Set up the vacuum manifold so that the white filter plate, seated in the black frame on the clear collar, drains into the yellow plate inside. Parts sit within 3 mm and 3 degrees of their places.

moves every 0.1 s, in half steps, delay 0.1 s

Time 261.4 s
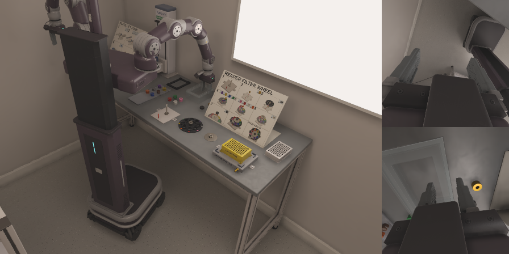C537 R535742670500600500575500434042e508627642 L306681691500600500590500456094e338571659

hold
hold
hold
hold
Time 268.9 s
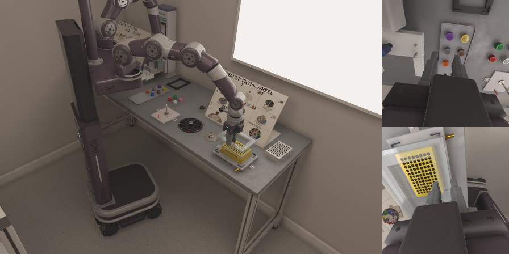C537 R558724519499600500430500429022e508622538 L458720705499600500569501427030e439597690

R497496499501500497500 L579538566501492497500
L573550562501494497500
L561560555501496497500
L536560536
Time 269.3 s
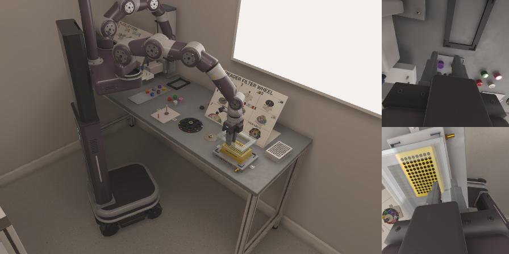C537 R558724519500600500430500429022e508622538 L476729718499600500572501431030e447613695

L514552515
L502528504
L498508501
hold
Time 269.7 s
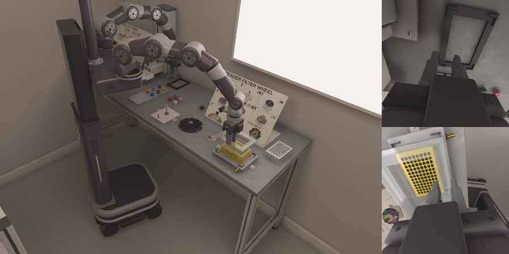C537 R558724519500600500430500429022e507622538 L481740723499600499573500432030e449626697

hold
hold
hold
R497494504 L495498503
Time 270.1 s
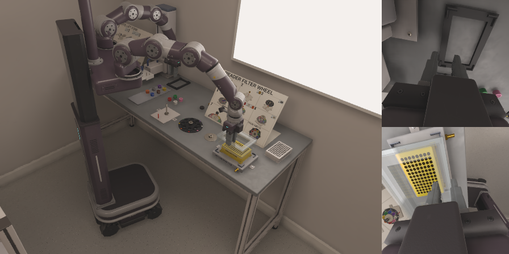C537 R558724519500600500430500429022e508622538 L481740723500600500573500432030e449626697

hold
R496494502
R496494502 L496498502500498500500
hold
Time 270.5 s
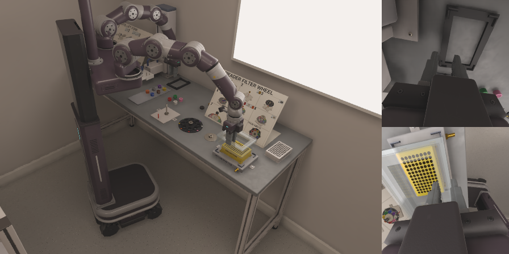C537 R558724519500600500430500429022e508621538 L481740723500600500573500432030e449626697

hold
R507504505
R513516509
R510528506500498500500
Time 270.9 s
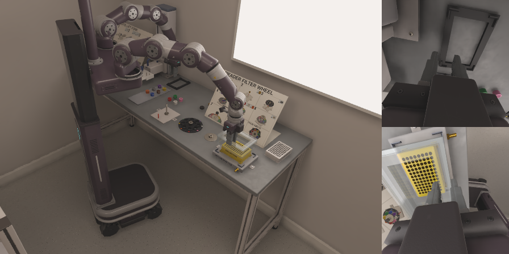C537 R559725520500600500430500429022e508623538 L481740723500600500574500432030e449626697

R502534504
R498532501 L497498499
R496528500
R496520502
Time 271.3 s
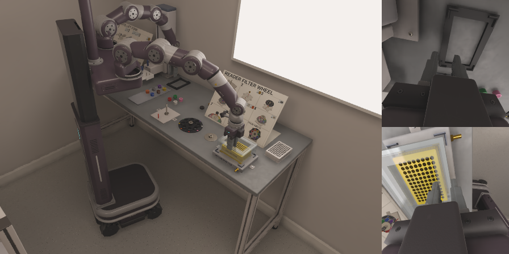C537 R560733521499600500430499428022e509631539 L481740723500600500574500432030e449626697

R496514502
R498510501
R496510502
hold
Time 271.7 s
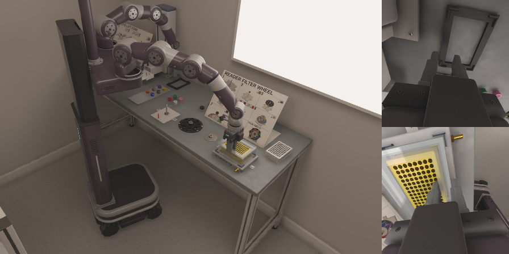C537 R560738521499600500430500428022e509636539 L481740723500600500574500432030e449626697

hold
R498496501
hold
R498498501500500500520
hold
